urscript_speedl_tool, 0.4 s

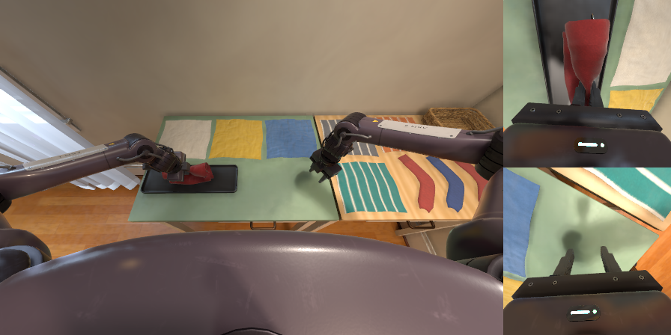R 282 647 331, 0 100 -1, 50 -1 -86, 51. L -288 653 352, 0 95 31, 0 -31 95, 8. Base. Head 0 60. Camera 1509, 0 87 49, 100 0 0

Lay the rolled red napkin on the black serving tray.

speedl(in_tool([0.000, 0.000, 0.000, 0.00, 0.00, 0.00]), a=5) # right
rq_move(137) # right
speedl(in_tool([0.001, 0.035, 0.049, -0.24, 0.01, 0.00]), a=5) # left
rq_move(241) # left
set_base([0.000, 0.000, 0.000])
set_head([0.00, 0.00])
